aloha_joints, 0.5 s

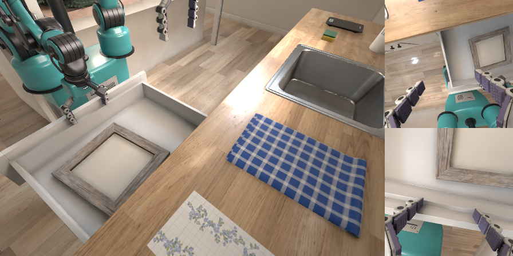R joints 0 6 149 0 98 0, 301 -178 83, -13 0 -99, 0 -100 0, 116. L joints -14 12 90 0 90 14, 519 61 356, 0 0 -100, 0 -100 0, 116. Torso joints 78. Camera 875 -398 592, -34 57 -75, 81 58 6
[-0.236, 0.212, 1.562, 0.000, 1.571, 0.236, 1.00, 0.001, 0.098, 2.598, 0.000, 1.703, -0.001, 1.00, 0.078]

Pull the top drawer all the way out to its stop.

[-0.236, 0.211, 1.562, -0.001, 1.570, 0.236, 1.00, -0.001, 0.013, 2.612, 0.001, 1.708, 0.001, 1.00, 0.078]
